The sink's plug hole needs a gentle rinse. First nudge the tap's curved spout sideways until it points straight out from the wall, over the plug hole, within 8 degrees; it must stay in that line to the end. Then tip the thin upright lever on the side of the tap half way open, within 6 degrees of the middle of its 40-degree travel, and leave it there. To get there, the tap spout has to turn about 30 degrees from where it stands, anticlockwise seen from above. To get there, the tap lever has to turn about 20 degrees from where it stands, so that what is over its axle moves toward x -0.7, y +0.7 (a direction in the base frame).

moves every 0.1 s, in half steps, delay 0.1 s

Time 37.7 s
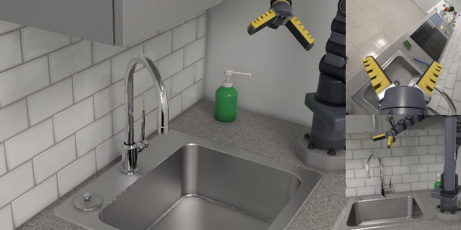C526 R561592537491553416404473493088e587550619

hold
R500502500502500504500
R499506501505498507495
R496512502508494515500
R494518500512492522495
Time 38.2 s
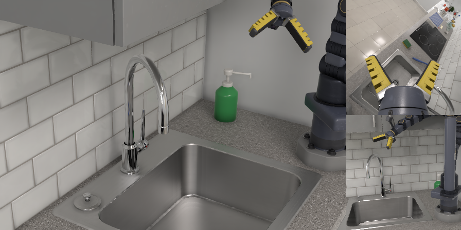C526 R560593537490554417405469491083e588549618

R493522502515490528500
R492524503516488530495
R490526505517488532500
R489526506519488533495
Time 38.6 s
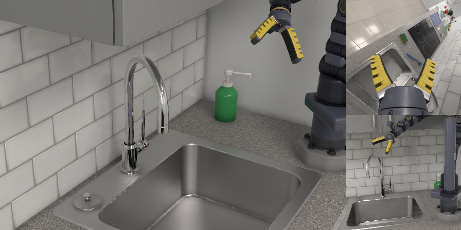C526 R558599538483562423416450478075e589549614

R486524506517488532500
R483526506518488530494
R482526508518488530500
R481528509518488530494
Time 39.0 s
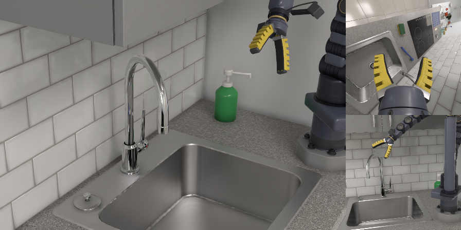C526 R555604539476566429430437465067e590548611

R481528509518488530500
R478528510518488530493
R476528511520488532500
R474528511518488530500
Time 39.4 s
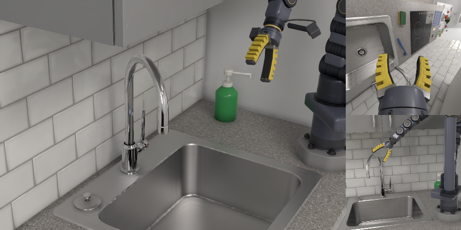C526 R551610541466569436450429450057e590549607

R471526511518488530500
R469526513518488530500
R469526513518488530500
R469526513518488530500
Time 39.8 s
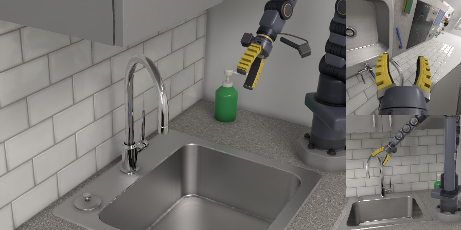C526 R544616544456569442472428436057e589550602

R465526514521488530500
R464528513520486529500
R462528515520486529500
R462528515520488529500
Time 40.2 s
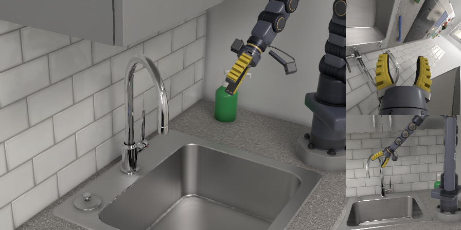C526 R537622547446566447494435424057e587553597

R460526515521488530500
R458526513523486529500
R457526512521486527500
R455526513521486527500
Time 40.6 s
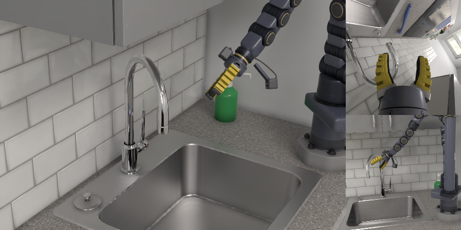C526 R528628550438562452515449415057e584557589

R457526512523486529500e489534447
R455528511524488527500e492542441
R457526509522488526500e489544444
R455524508522486526500
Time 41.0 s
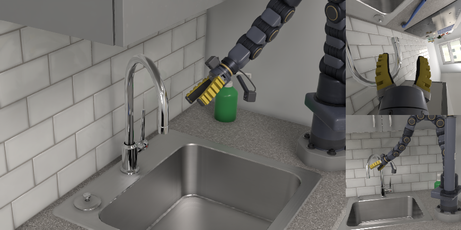C526 R518633553430556456532469410057e580564578

R458524505525488526500
R462520500524488524500
R470518497521490519500
R480514495515494513500
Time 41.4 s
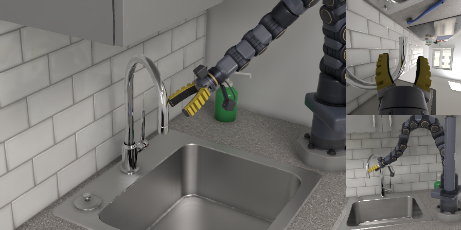C526 R509638553424551459544493411057e578575568

R489508498509496508500
R496504499504498504500
hold
R500500500
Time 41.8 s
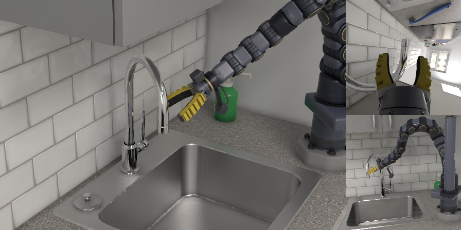C526 R507639553423549460547501411057e577580564

hold
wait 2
R494502495
R485506489
R478510485
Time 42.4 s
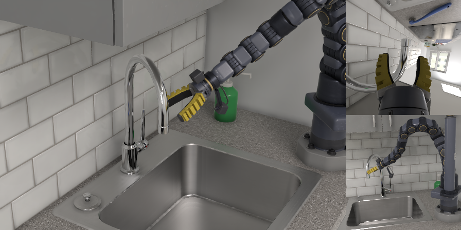C526 R506639552423549460546501411057e577580564

R475512483
R475512486
R483510490
R490504493
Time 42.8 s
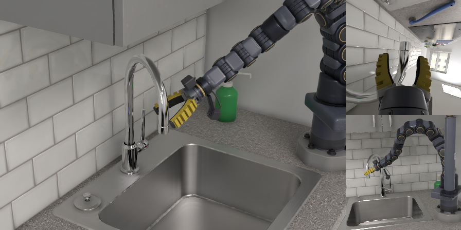C526 R501642549423549460546501411057e573583563

hold
hold
R501502501500500500460
R500502500500500500460
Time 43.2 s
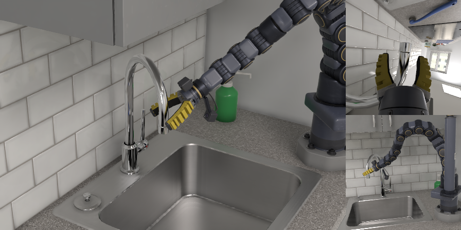C526 R500642548423549460546501411057e571583563

R499502499500500500460
R499500499500500500461
hold
hold
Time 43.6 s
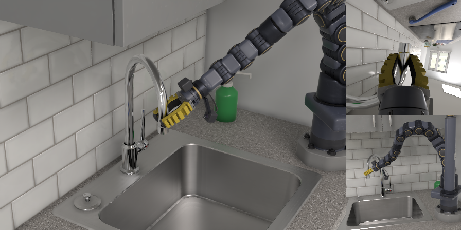C526 R500643548423549460546500411020e571584563

hold
hold
R506502508501502499500
R515502513503506497500
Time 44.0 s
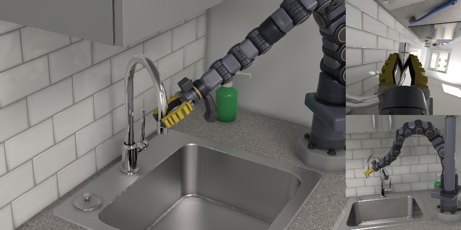C526 R500642548423549460546500411019e572584563

R527502521503514494500
R535502529502520491500
R542504540501524490500
R542504546501526490500
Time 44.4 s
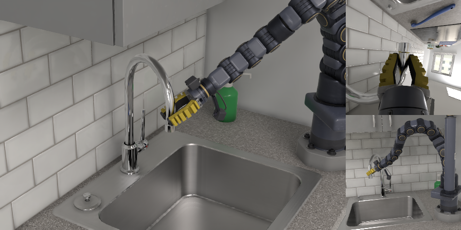C526 R505643551422552466540500408019e577582562

R538504548504526490500
R532506548502524491500
R526504540501520493500
R517504526500514494500
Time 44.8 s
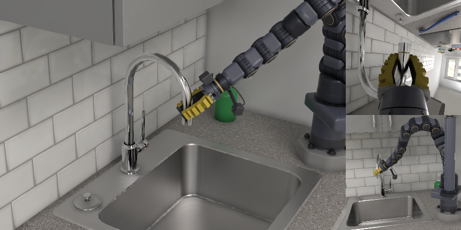C526 R514643562421558482522499402017e586578562

R509504514
R505504507500502497538
hold
R501500501
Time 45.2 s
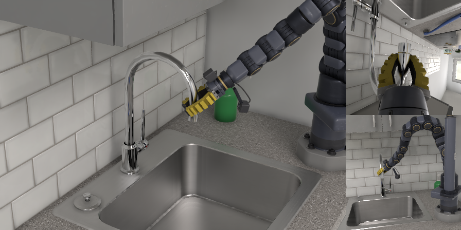C526 R516644564421560485518498402023e586578562

hold
hold
hold
R506502500501504499500
